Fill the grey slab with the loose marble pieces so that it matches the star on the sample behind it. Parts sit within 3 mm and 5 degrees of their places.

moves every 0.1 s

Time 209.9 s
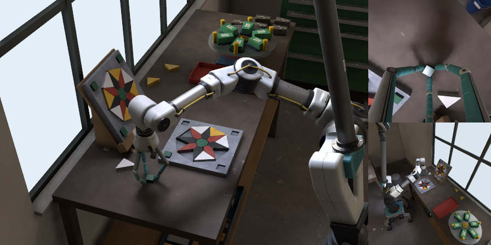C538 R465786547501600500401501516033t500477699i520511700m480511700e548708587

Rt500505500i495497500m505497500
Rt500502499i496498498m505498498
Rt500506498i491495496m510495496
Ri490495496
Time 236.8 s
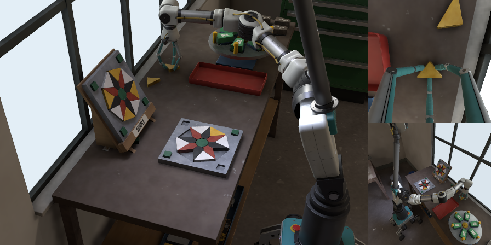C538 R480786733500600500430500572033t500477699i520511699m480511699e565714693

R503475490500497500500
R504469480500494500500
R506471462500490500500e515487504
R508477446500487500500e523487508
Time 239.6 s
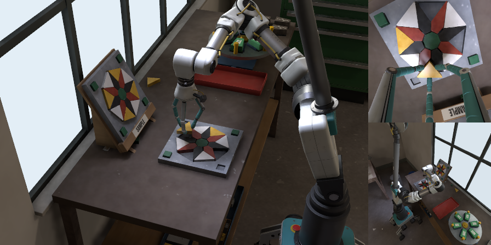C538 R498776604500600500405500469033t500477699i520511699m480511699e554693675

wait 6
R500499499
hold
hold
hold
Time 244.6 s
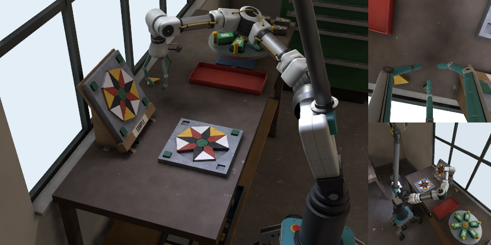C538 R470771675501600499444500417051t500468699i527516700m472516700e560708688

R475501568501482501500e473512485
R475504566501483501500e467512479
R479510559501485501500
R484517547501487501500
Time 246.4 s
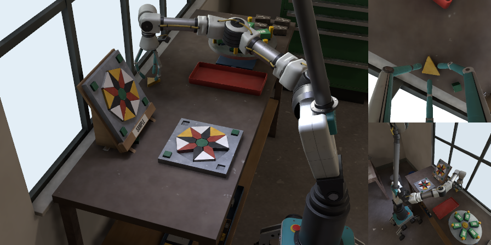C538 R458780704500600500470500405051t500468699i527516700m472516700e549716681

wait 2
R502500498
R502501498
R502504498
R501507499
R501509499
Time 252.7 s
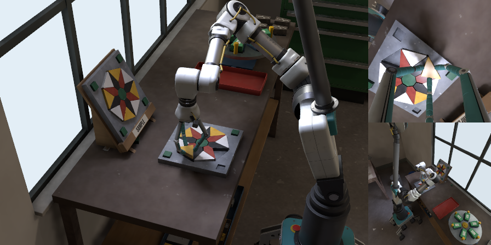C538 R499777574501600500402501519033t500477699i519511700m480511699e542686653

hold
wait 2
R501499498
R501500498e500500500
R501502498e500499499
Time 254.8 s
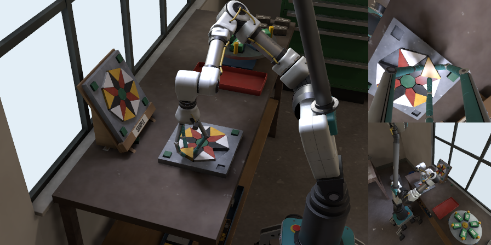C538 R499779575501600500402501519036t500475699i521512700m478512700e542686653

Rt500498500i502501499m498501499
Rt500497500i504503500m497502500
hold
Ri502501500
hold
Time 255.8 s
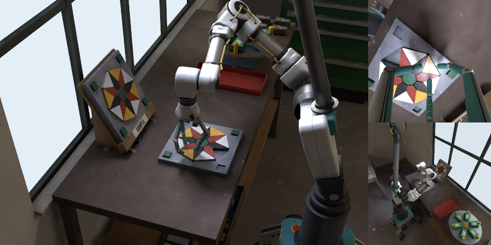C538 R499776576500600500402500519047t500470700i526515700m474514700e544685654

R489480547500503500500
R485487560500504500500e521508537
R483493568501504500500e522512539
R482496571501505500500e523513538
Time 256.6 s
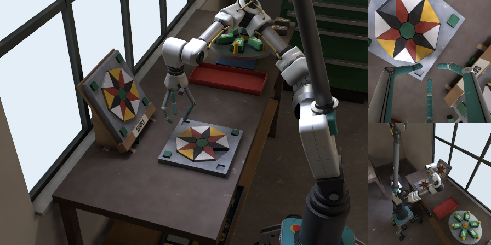C538 R488771616500600500404500528047t500470700i526515700m474515700e557691676

R482499573501505500500
R482499573501505500500e514517521
R482499572501505500500e511515517
R481499572501505500500e509514514
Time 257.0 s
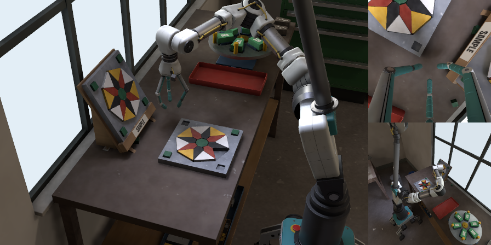C538 R482771639501600500406501534047t500470700i526515700m474515700e562696684

R477498570501505500500e501513508
R472499568501505500500e493513502
R461499561501505501500e481511492
R453499554501505501500
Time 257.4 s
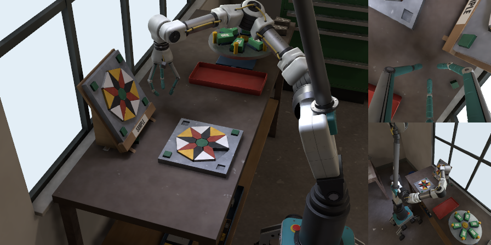C538 R473771661501600499408501539047t500470700i526515700m474515700e562700685

R444500544501505501500
R439503536501505500500
R444511527
R454519519501503501500
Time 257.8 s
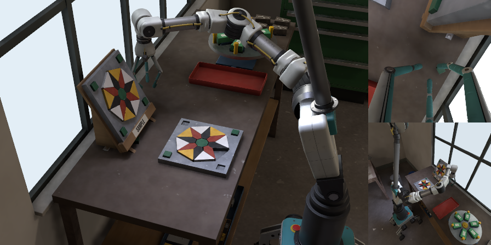C538 R454772674501600499410501543047t500470700i526515700m474515700e546705674

R471524511e466523471
R485524505501502501500
R495516501
hold
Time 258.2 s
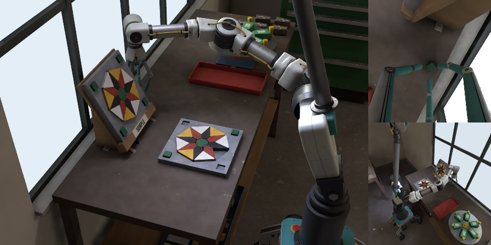C538 R447779677501600500411501545047t500470700i526515700m474515700e539710668

hold
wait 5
R502498499
hold
hold
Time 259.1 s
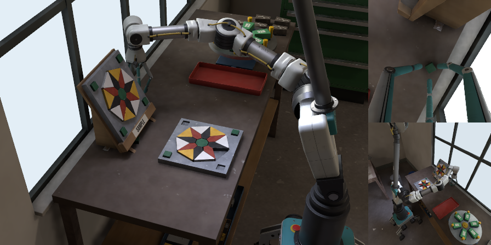C538 R446780677501600500411500545047t500470700i526515700m474515700e539710668

R502500498
R502502498
R502505498
R502507499
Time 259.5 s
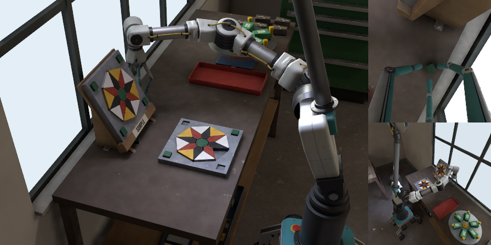C538 R447781677501600500411501545047t500470700i526515700m474515700e539711668

R502509499
R502510498
R502510498
R501508498
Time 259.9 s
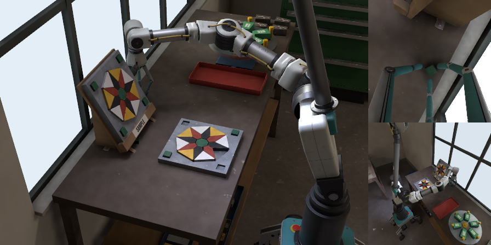C538 R447785677501600500411500545047t500470700i526515700m474515700e539712669

hold
R501501499
hold
Rt500504500i497498500m503499500
Rt500506500i495497500m505498500
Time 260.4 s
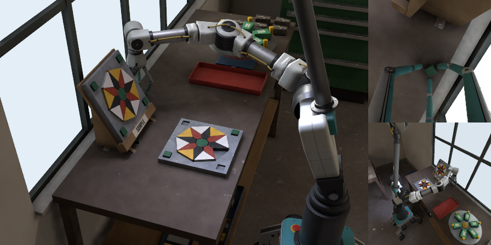C538 R447786677501600500411500545047t500470700i526515700m474515700e539713670

Rt500506500i495497500m505497500
Rt500506500i495497500m504497500
Rt500506500i495497500m504497500
Rt500506500i495497500m505497500
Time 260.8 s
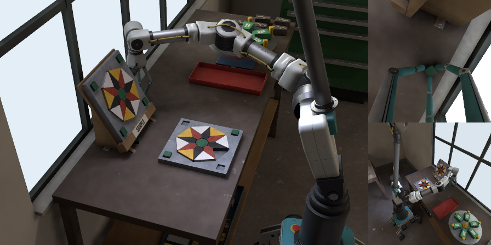C538 R446786677501600500411501545032t500479700i520512700m480511700e539713670

Rt500503499i497498499m503498499
Rt500506497i492495497m508495497
Rt500507497i491495496m509495496
Rm509495497
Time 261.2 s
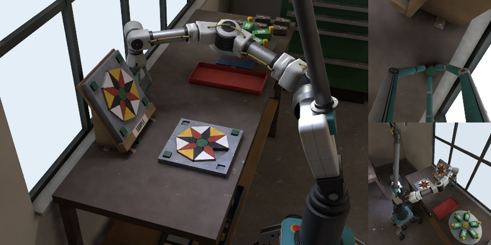C538 R446786677501600500411501545028t500481699i518510699m481511699e539713670

hold
Ri492496498
Ri493496498m508494497
hold
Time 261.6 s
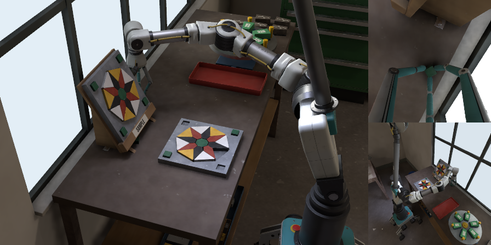C538 R447786677501600500411501545028t500481699i517510699m481511699e539713670

hold
R502492498
R503486498
R508476495500497501500m508493497
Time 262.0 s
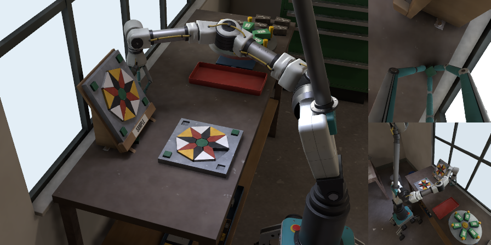C538 R447784677500600500411500545028t500481699i517510699m482511699e539712670

R515471490500495500500e510485505
R528473482500491500500t500507498i492496498
R540477473500488500500
R551485467500486500500
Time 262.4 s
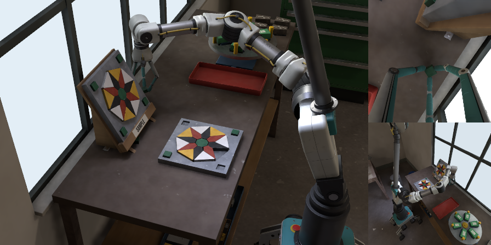C538 R455776672500600500407500536028t500481699i517511699m481511699e546706675

R557491462500484500500e543489534
R558496458500483500500e539492529
R557498455499482499500e536493523
R553499450499481499500
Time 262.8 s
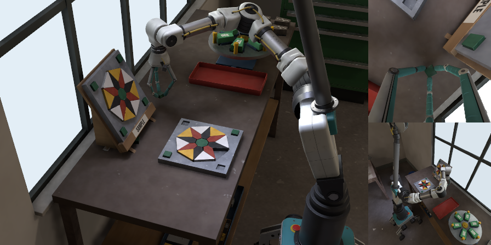C538 R473775659500600501402499519028t500481699i517511699m481511699e560702685

R549499447499481499500
R545498443499482499500
R541499440500482499500i494495498e505496501
R537499439500483499500e501493497
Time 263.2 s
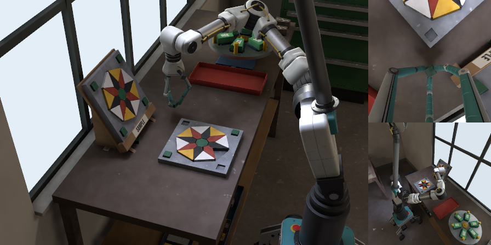C538 R487775642500600500400500499028t500481699i517510699m481511699e566701688

R534500439500484499500e497492494
R529502446499486500500e494494493
R524505455499489500500e494496494
R516509469499492499500
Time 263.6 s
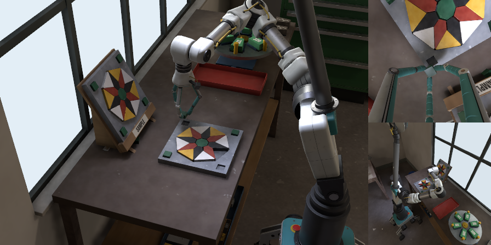C538 R496776625500600500401500484028t500481699i517510699m481511699e565698686

R510511480499494499500
R506508490
R503504495
hold
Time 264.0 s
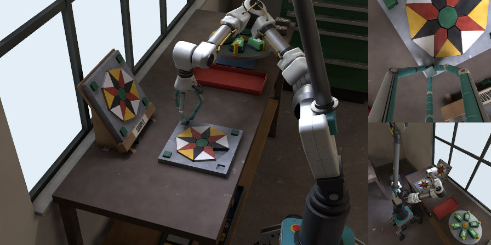C538 R497779622500600500402500480028t500481699i517510699m481511699e563698685

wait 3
R501499499
R500500499
hold
hold
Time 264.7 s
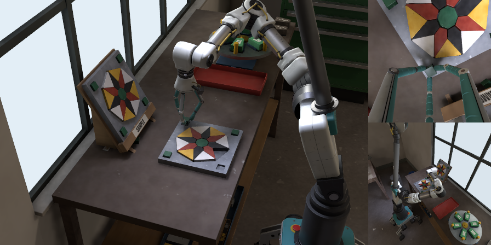C538 R497779622500600500402500480028t500481699i517510699m481511699e563698685

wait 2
R501499499501501501500
hold
R500499499
R500500499500501500500
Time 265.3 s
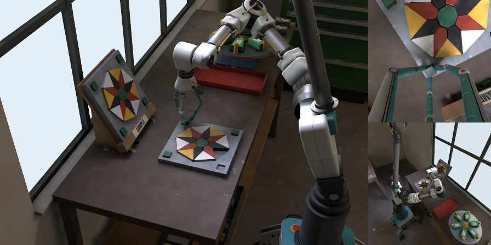C538 R497779622500600500402500481028t500481699i517510699m481511699e563698685

R500502499i494497498m509492497
R501503499
R501504499
R501503499
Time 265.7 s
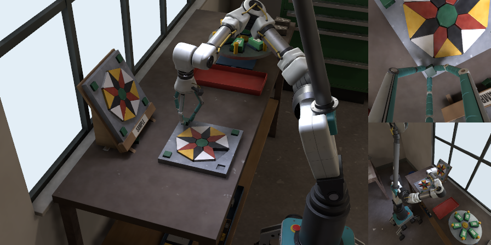C538 R497781622500600500402500481028t500481699i517511699m481510699e563699685

R501502499
hold
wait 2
Rt500503499i497498499m504496498
Rt500499500i500500501m500500501
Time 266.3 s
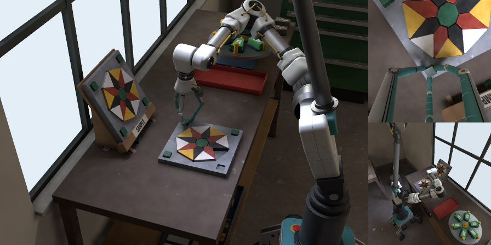C538 R497781622500600500402500481028t500480699i517511699m481511699e563699686

Ri501501500m499500500
Rt500499500i501501500m499501500
Rt500498500i502501499m498501499
R500499499t500497500i503501500
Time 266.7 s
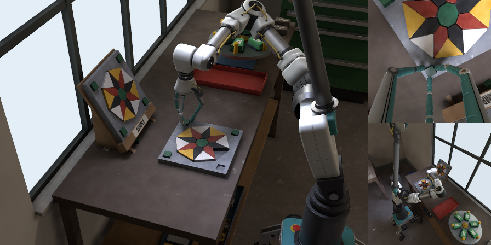C538 R497781622500600500402500481032t500479699i518512700m479512700e563699686

Rt500497500
Rt500498500
Ri501500500
Rt500499500
Ri501500500
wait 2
R501494499
R501487499t500497500i503502500m497502500
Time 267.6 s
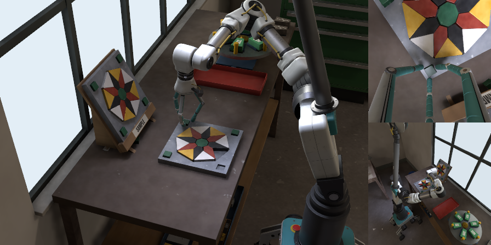C538 R497781622500600500402500481038t500475699i522512699m478513699e563699686

R501478499t500493500i506504500m494504500
R501471499
R501470499
R501473499e504490497
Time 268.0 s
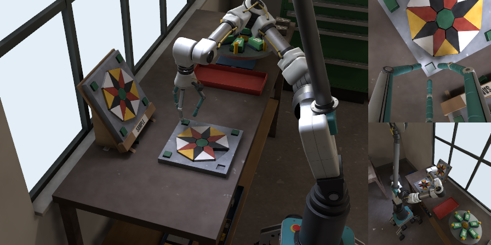C538 R497774622500600500402500481052t500468699i527516700m472516699e564697685

R501481498
hold
hold
hold
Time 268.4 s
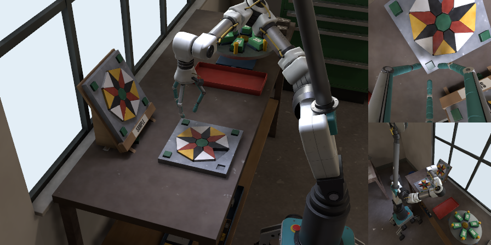C538 R497770622500600500402500481052t500468699i528516700m472516699e565694684

hold
B500496504
B499487515
B498473530
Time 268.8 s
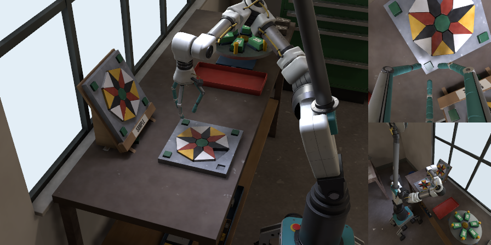C538 R496769621500600500402500479052t500468699i528516700m472516699e563694685

B498459545
B498447557
B498441566
B498438570
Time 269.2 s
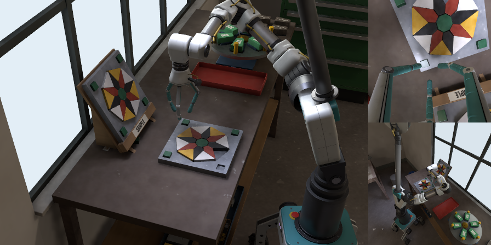C538 R492770619500600500408500462052t500468699i528516700m472516699e549695693

B498439570
B499444565
B499452556
B499462544
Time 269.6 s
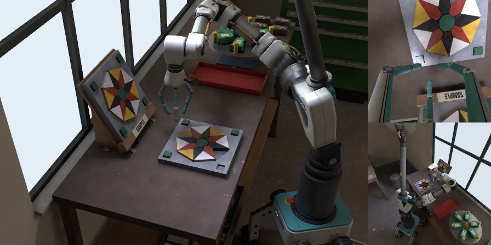C538 R487770616500600500416500446052t500468699i528516700m472516699e529694698

B499475530
B499489513
hold
hold
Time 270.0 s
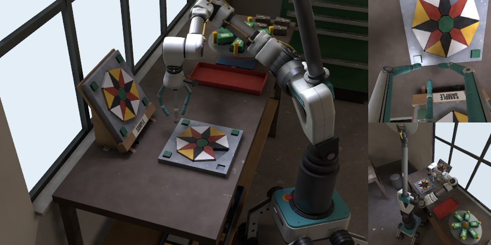C538 R487769614500600500418500443052t500468699i528516700m472516699e523694697

hold
hold
hold
hold
